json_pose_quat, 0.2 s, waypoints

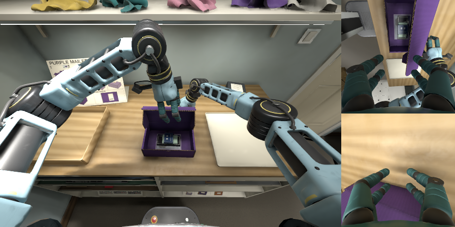R 602 -56 63, 0 35 -94, 1 -94 -35, 34, tips 18 -25 131, 19 26 131, -19 26 131, -19 -25 131. L 417 -8 304, 5 -23 -97, 100 -3 5, 60, tips 18 38 132, 19 -38 131, -19 -38 131, -19 38 131. Base. Head 0 49. Camera 133 -1 611, 66 0 -75, 0 -100 0
{"right": {"position": [0.602, -0.056, 0.063], "rotation": [0.178, -0.984, -0.003, 0.001], "gripper": 0.034, "thumb": [0.018, -0.025, 0.131], "index": [0.019, 0.026, 0.131], "middle": [-0.019, 0.026, 0.131], "ring": [-0.019, -0.025, 0.131]}, "left": {"position": [0.417, -0.008, 0.304], "rotation": [0.101, 0.715, 0.689, -0.065], "gripper": 0.060, "thumb": [0.018, 0.038, 0.132], "index": [0.019, -0.038, 0.131], "middle": [-0.019, -0.038, 0.131], "ring": [-0.019, 0.038, 0.131]}, "base": [0.000, 0.000, 0.000], "head": [0.000, 0.849]}

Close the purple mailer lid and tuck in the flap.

{"right": {"rotation": [0.177, -0.984, -0.003, 0.001], "index": [0.019, 0.025, 0.131], "middle": [-0.019, 0.025, 0.132], "ring": [-0.019, -0.026, 0.131]}, "left": {"position": [0.477, -0.010, 0.326], "rotation": [0.092, 0.713, 0.690, -0.081], "thumb": [0.019, 0.038, 0.131], "middle": [-0.019, -0.039, 0.131]}, "head": [-0.002, 0.847]}
